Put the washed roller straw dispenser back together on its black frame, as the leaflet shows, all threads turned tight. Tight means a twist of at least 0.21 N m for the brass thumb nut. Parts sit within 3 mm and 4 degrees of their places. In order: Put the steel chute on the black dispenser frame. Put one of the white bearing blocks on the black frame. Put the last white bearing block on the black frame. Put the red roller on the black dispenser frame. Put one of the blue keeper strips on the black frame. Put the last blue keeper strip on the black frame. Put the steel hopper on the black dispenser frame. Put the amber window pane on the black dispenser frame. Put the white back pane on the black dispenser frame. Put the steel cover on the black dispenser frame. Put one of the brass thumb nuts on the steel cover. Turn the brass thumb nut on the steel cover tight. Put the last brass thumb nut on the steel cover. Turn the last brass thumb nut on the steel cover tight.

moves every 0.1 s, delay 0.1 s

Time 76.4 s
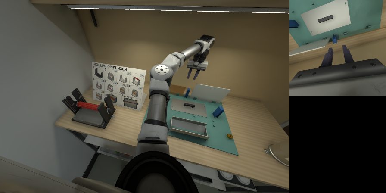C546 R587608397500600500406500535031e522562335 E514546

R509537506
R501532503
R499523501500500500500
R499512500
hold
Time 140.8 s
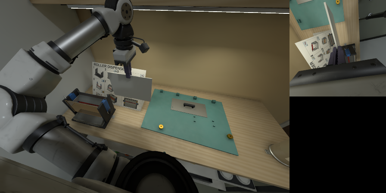C546 R475565347501600501475501403003e428542277 E514546

R437490513499499500500e497498489
R437493515e499498494
R437495516
R438496518
R439498520500499501500
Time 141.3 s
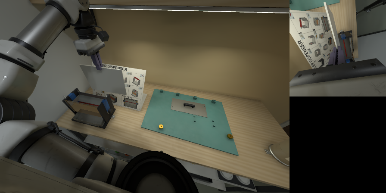C546 R438560355501600500476500403003e428542276 E514546

R442500521
R447504521e511495519
R461515516e506499512
R475524511e498510505
R487524506e495512501
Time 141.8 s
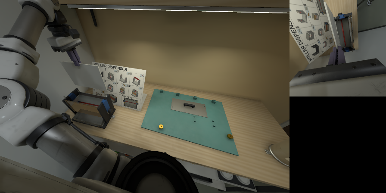C546 R414564363500600500477500403003e430543283 E514546

R496515502
R500508500
R500503500
R500501500
hold
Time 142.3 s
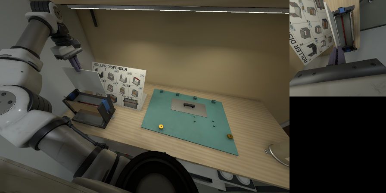C546 R412570364500600500477500403003e429545283 E514546

hold
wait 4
R500504500
R500510501
R500517501
R500522501
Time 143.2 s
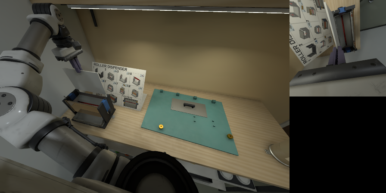C546 R412574365499600500477500403003e428547282 E514546

R500530500
R500536499
R500540500e492513490
R500540500e494509491
R500540500e494513492
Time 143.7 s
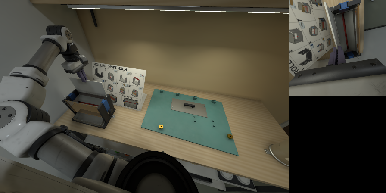C546 R412592365500600500477500403003e423555278 E514546

R500539500
R500534500
R500527500
R500518500
R500512500
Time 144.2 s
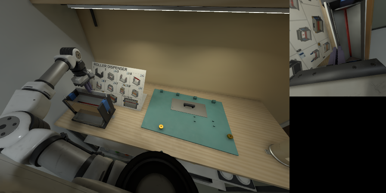C546 R412611365500600500477500403003e421562276 E514546

R500505500
hold
hold
R500501500500500500513
hold
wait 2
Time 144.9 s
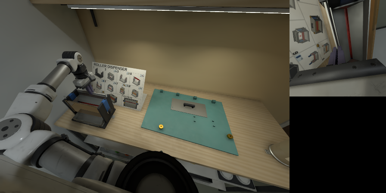C546 R412613365500600500477500403017e421563276 E514546

hold
hold
R500497500
R500490500
R504481500
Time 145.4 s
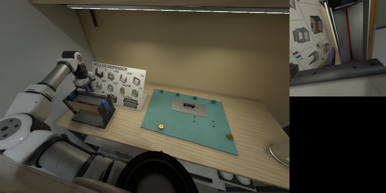C546 R413610364500600500477500403016e421562276 E514546

R510472500
R523473500
R540482501
R553491501
R559495500
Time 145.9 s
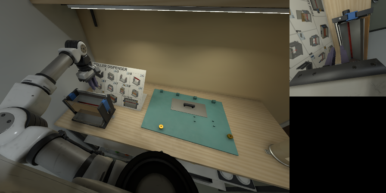C546 R429600365500600500477500403016e423556277 E514546

R562498500500500500504
R562501500
R562505500500501499507
R562508500
R562509500500501500510
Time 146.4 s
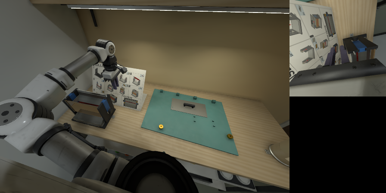C546 R463602365500600500476500403023e426554284 E514546

R562509500
R562509500500500499503
R562510501500500499500
R561511501500501499504
R561513500
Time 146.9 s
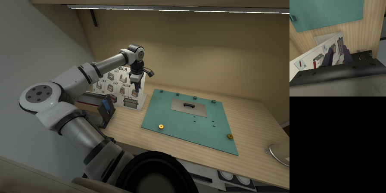C546 R500608365500600500475500403034e436553300 E514546

R561515500500501500503
R561516500
R560516500500500500503
R559517500
R559518500501501499500
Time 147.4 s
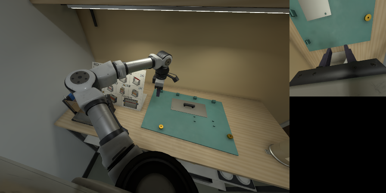C546 R532617365500600500474500403040e454555318 E514546

R560518500
R560518500
R560518500
R559518500
R558518501
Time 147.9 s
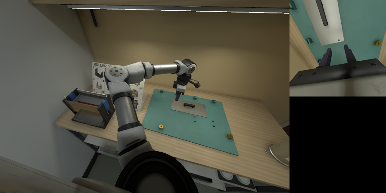C546 R561626366500600500474500404040e479560332 E514546

R553516500
R545514500
R533510500
R521506500
R511503501
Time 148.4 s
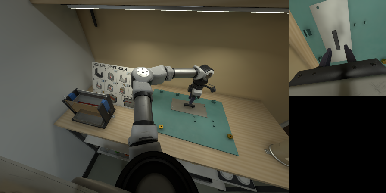C546 R583632366500600500473500404040e499564337 E514546

hold
R500500500500501500500
hold
hold
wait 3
R500505500
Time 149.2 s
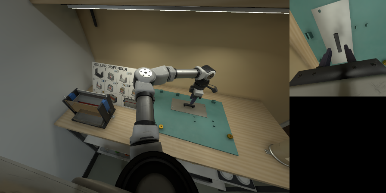C546 R584633366500600500473500404040e500565337 E514546

R500511500
R500518499
R500522499
R500523500
R500521500
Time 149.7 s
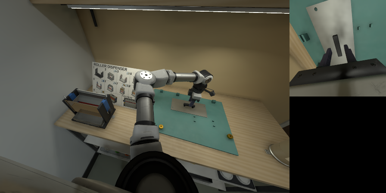C546 R584642366500600500473500404040e500569337 E514546

R500517500
R500511500
R500505500
hold
hold
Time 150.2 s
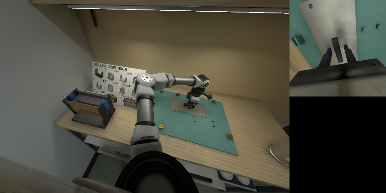C546 R584647366500600500473500404040e501572338 E514546

R500500500500499500460
hold
hold
hold
hold
hold
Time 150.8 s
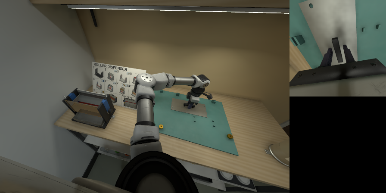C546 R584647366500600500474500404016e501572338 E514546

hold
hold
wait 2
R500496500
R500490500
R500481500
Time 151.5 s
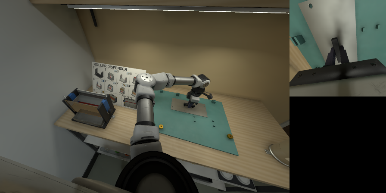C546 R584646366500600500474500404016e500571337 E514546

R500476500
R500479500
R500487500
R500493500
hold
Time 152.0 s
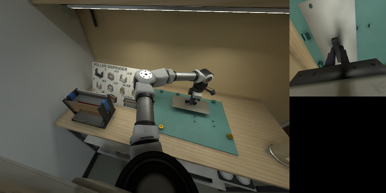C546 R584637366500600500474500404016e500567337 E514546

hold
hold
R495496498
R487491495
R474482491
R463476487
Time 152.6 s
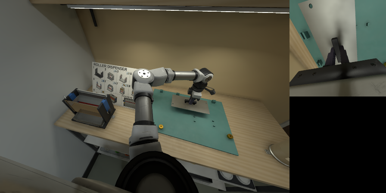C546 R580635364500600500473500404016e493564336 E514546

R454471485
R449468484
R447466484
R447467485
R446468486
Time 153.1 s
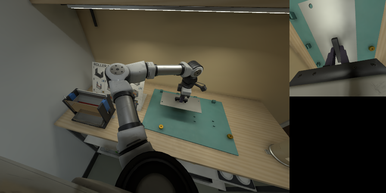C546 R554619356501600501474501404016e467553325 E514546

R445469487499499500500
R443472488
R442475489
R440479490
R439482491
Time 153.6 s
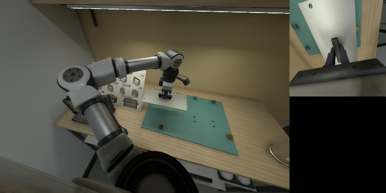C546 R524604349501600500474501403016e442549305 E514546

R438486492
R436489493500499501500
R436490495
R436491497499499500500
R436492498499499500500
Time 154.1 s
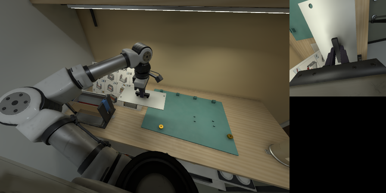C546 R491598345500600500475500403016e426552281 E514546

R436493500
R436494501e489501466
R436495503500499500500e494491468
R436495504e496493475
R436495506e496501483
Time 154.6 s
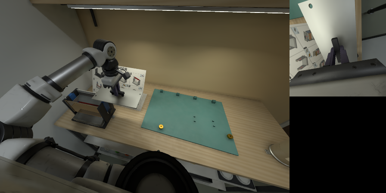C546 R456595346501600500476500403016e420553264 E514546

R436496508e497505491
R437497509500499501500e499503496
R439497509
R443498510
R454504509
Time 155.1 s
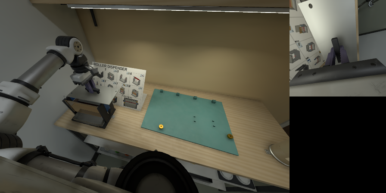C546 R422593349500600500477500403016e419554263 E514546

R467512507
R482513504
R494510502
R499507501
R500504501
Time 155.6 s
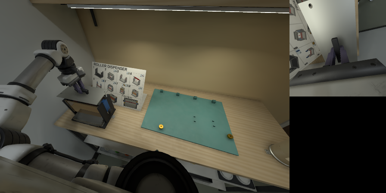C546 R410598352499600500477500403016e419558265 E514546

hold
hold
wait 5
R500500500
R500502500
R500504500
